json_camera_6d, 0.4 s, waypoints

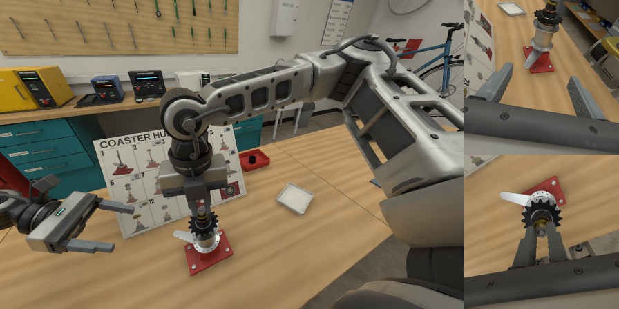R -67 116 333, 0 83 56, 98 -12 18, 16. L -258 165 353, 93 28 25, 6 56 -83, 79. Base. Camera 474, 0 -83 -56
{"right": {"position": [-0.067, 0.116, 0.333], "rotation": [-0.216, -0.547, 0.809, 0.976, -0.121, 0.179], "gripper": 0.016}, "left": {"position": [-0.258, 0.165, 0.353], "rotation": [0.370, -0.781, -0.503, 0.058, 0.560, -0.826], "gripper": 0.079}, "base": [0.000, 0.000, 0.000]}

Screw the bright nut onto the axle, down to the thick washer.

{"right": {"position": [-0.067, 0.116, 0.333], "rotation": [0.504, -0.484, 0.715, 0.864, 0.283, -0.417], "gripper": 0.031}, "left": {"position": [-0.257, 0.164, 0.353], "rotation": [0.371, -0.780, -0.504, 0.059, 0.561, -0.826], "gripper": 0.079}, "base": [0.000, 0.000, 0.000]}
